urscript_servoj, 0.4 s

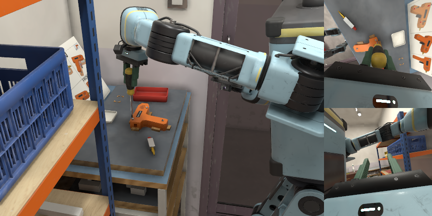R joints 6 19 -30 129 -58 42 -86, 259 9 1134, 6 87 48, 100 -9 3, 52. L joints 111 6 -106 58 -80 87 124, 572 63 1073, 5 11 -99, 96 -29 2, 29. Torso joints 508. Base. Camera 16 989 1571, 37 -79 -49, -91 -42 0
servoj([0.0964, 0.3378, -0.5167, 2.2590, -1.0063, 0.7287, -1.5031]) # right
rq_move(135) # right
servoj([1.9311, 0.0977, -1.8457, 1.0148, -1.3898, 1.5113, 2.1602]) # left
rq_move(188) # left
set_torso([0.508])
set_base([0.000, 0.000, 0.0000])

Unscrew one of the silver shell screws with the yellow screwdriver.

servoj([0.0994, 0.3384, -0.5183, 2.2621, -1.0092, 0.7257, -1.5003]) # right
servoj([1.9467, 0.0427, -1.9067, 0.8996, -1.2766, 1.5544, 2.7621]) # left
rq_move(255) # left
set_base([0.000, 0.000, 0.0001])
